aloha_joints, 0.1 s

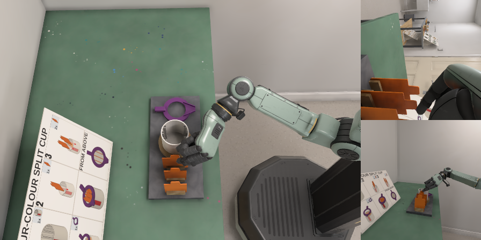R joints 23 -4 107 65 -79 -128, 568 18 152, 79 14 -59, -3 98 19, 9, tips 20 37 149, 21 78 150, 8 52 90, -14 48 80. Torso joints 784. Camera 548 398 1181, 2 -43 -90, -100 -3 -1
[0.403, -0.070, 1.870, 1.129, -1.371, -2.233, 0.07, 0.020, 0.037, 0.149, 0.021, 0.078, 0.150, 0.008, 0.052, 0.090, -0.014, 0.048, 0.080, 0.784]

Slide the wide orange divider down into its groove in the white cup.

[0.396, -0.062, 1.835, 1.131, -1.353, -2.255, 0.02, 0.020, 0.042, 0.149, 0.022, 0.073, 0.150, 0.008, 0.052, 0.091, -0.014, 0.048, 0.080, 0.784]
